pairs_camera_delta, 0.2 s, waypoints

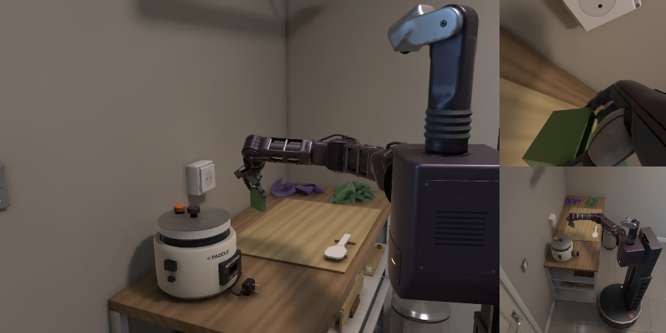R 23 83 1399, 38 84 39, -48 -18 86, 46, tips 12 -1 105, 12 78 105, 5 37 53, -9 35 47, -18 35 43. Base. Camera 588, -3 -97 -22

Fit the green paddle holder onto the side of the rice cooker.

position x=-25 y=-41 z=-20 rotation rx=-0.5 ry=-7.4 rz=-1.2 grip=-16 thumb thumb_x=+1 thumb_y=+21 thumb_z=+0 index index_x=+1 index_y=-19 index_z=+1 middle middle_x=+0 middle_y=+0 middle_z=+0 ring ring_x=+0 ring_y=+0 ring_z=+0 little little_x=+1 little_y=-1 little_z=+1 | base forward=+0 left=+0 turn_left=+0.0
